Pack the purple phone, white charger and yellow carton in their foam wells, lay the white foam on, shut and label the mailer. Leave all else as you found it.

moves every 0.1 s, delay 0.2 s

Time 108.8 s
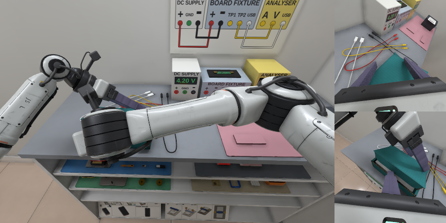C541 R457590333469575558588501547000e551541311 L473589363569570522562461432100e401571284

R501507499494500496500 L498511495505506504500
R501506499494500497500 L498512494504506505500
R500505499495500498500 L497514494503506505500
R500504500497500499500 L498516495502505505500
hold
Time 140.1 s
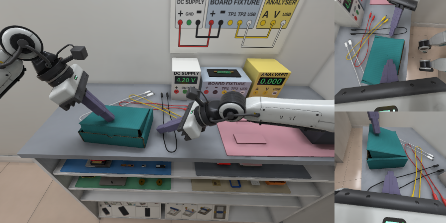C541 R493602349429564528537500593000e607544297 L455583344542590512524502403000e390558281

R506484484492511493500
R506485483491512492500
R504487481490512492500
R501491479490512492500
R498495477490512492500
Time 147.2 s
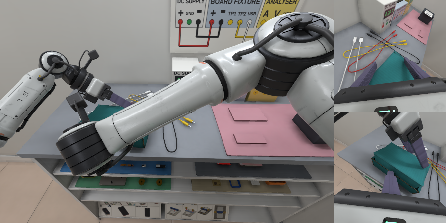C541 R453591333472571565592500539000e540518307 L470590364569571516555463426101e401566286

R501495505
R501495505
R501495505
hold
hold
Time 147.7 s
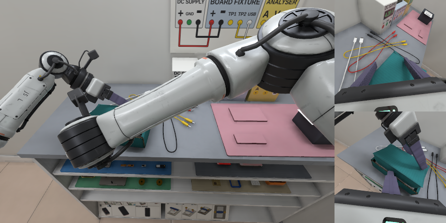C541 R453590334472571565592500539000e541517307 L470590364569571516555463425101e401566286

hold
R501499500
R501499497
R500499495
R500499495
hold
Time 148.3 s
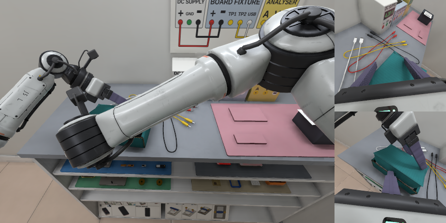C541 R453589333472571565592500539000e541516306 L470589364569570516555462426101e401566286

R500500498
hold
hold
R507499489495501499500 L500495500500500501503
R516498479490502497500 L499486501500500501469
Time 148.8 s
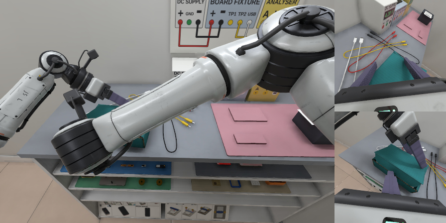C541 R453589332472570565592500539000e540516306 L470589364569571516555462426100e401566286

R527501476487503495500 L494475502500500500500
R533507476484504495500 L486470501500500500476
R536510478482504494500e525499504 L472474503501501500500
R537511479482504494500 L459481505502502500487
R537511479482504494500 L452486507502503500500
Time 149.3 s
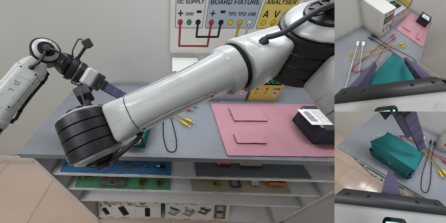C541 R465590321480585549594502534000e550515308 L466579364569571516555463426087e399560287

R536514481482504494500 L449488508502503500495
R530521485482504494500 L449493506504505500500
R523528490484504494500 L449501503506507500475
R516533495486503495500 L453514500508509500500
R511535499487503496500 L459524496511511500477
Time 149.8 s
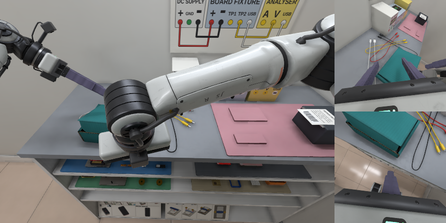C541 R482597312491597523596502527000e561519310 L442572367570570515551466421081e395552287

R508533500489503496500 L472533491512513500500
R506527500492502497500 L484537487512514500476
R504515500496501499500 L491538485512514501500
L493537485512513501484
R500500500500500500500 L495533487511512500500
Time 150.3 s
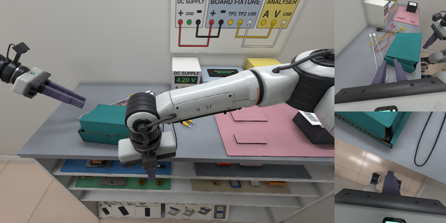C541 R488614311499600501598500522000e562531312 L424586364574566513531483407016e391555284

L495527490509510499500
L498516494
L500505498501502500500
hold
L500500500500500501500
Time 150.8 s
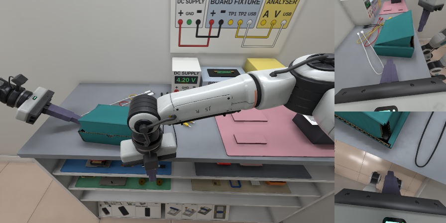C541 R489616311500600500598500522000e563532312 L421601358576564510513500401000e390562279

hold
hold
L517500498e501511496
L531500496
L524499496
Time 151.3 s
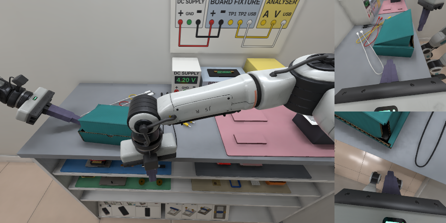C541 R489615311500600500598500522000e562532312 L421601358576565510513500401000e390564278

L506499499
L490500502
L481500503
L485500502
hold
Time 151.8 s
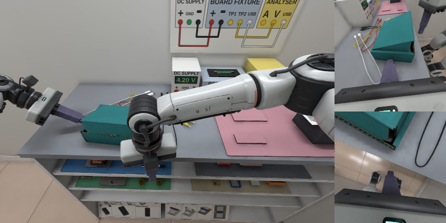C541 R489615311499600500598500522000e562532312 L428601357576565510513500401000e390566277

hold
hold
R501500500 L516500498
R503500500 L529500496
R504500499 L523500497
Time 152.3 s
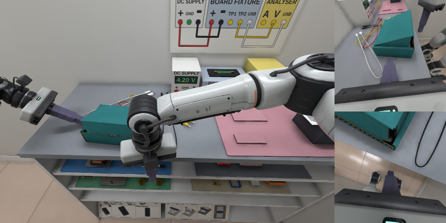C541 R489615311500600500598500522000e563532312 L424601357576565510513500401000e390566277

R503500499 L506499499
R502500500 L489499501
L479500503
L484500502
L495500501
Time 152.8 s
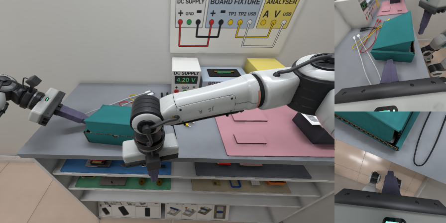C541 R490615311499600500598501522000e564532312 L430601357576565510513500401000e389567276

hold
hold
R501500500 L515500498
R503500499 L528500496
R505500499 L521500496
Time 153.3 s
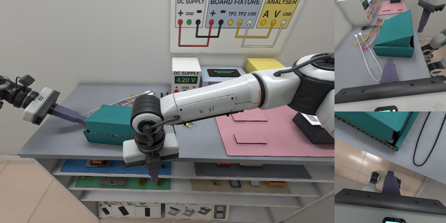C541 R490615311499600500598500521000e564532312 L426601357576565510513500401000e390565277

R504500500 L505500499
R502500500 L489500502
L480500503
L484500502
hold
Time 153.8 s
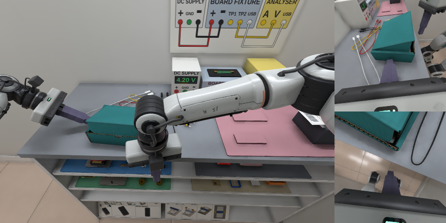C541 R492615310499600500598501521000e566532311 L432601356576565510513500401000e389568276

hold
hold
R500489500 L499489500
R500477500 L498476500
R500467500 L498461500
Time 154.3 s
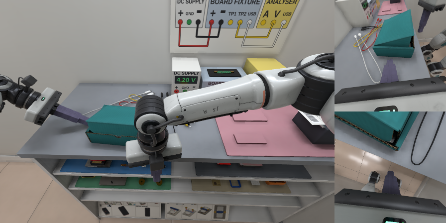C541 R492615310500600500598500521000e566531311 L428601357576565510513500401000e389565277

R501464500 L500454500
R501463503504497502500 L510456497499499504500
R501466506508494504500 L523465493498498508500
R501474507511491505500 L535479490498498512500
R501481509512490506500 L542493488497498515500
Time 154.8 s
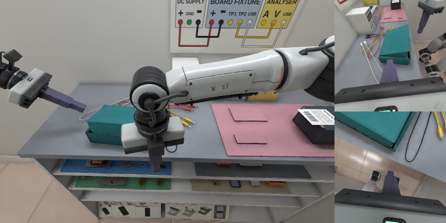C541 R492599311498600503597501523000e568523310 L429582356574567510513500401000e387559278

R501486510513490507500e519489494 L546499486497497516500e511500511
R501488510513490507500 L546500486497497515500
R501489509513490507500 L543501486497497514500
R500488509513490507500 L538503487498497513500
R500488508513490507500 L523509488499498508500
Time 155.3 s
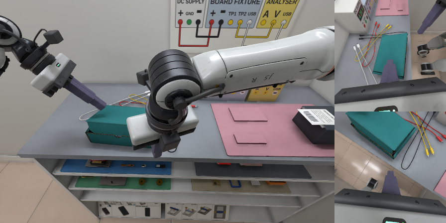C541 R493587316482595526590505543000e580516307 L453577349550586509519499402000e393556285

R501488508513491507500 L508515490499500503500
R500488508513491507500 L500516494
R500488508513490506500 L499511497
R501488507512490506500 L500509498
R501490506511492506500 L500508498
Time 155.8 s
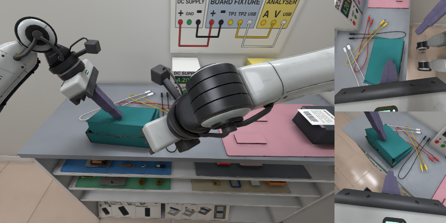C541 R493581320466584542581504558000e590517303 L462581344541591509521500402000e395557286

R500494503506495503500 L500508498
R500498501502498501500 L501510497
L501512496
L501514496
L501515496
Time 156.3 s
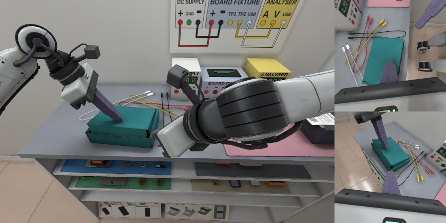C541 R493577322454574549573500568000e598520300 L462583344541590510522501402000e394559284

hold
hold
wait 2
R499500502
R499500503
hold
